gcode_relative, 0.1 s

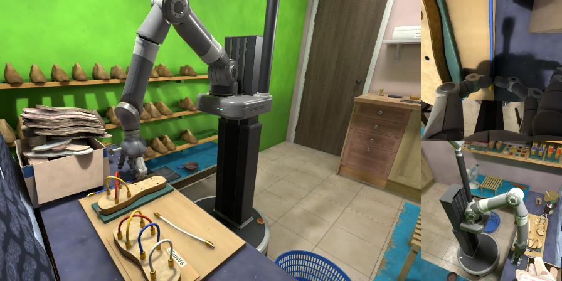R 511 -45 24, 1 7 -100, -8 -99 -7, 3, tips 0 -11 158, 30 125 157, 0 15 160, -30 121 160. Base. Camera 861 732 498, -66 -66 -36, -71 70 3

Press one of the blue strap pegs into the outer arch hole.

G91 G1 X1.4 Y-2.9 Z10.4 A0.0 B0.0 C0.0 S0.7
M100 (thumb) 0.0 1.5 0.2
